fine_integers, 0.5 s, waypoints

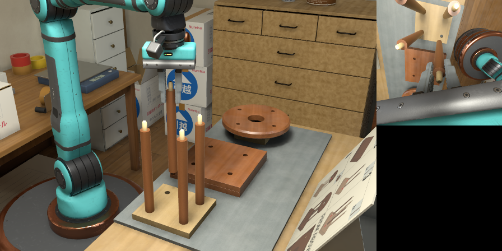R 594 -103 276, 0 0 -100, -83 -55 0, 21. Camera 1195 -793 659, -56 70 -45, 78 62 -1
59369,-10255,27619,27670,-14845,-26,2099

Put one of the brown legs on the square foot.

63469,4272,28626,30921,-5593,38,125
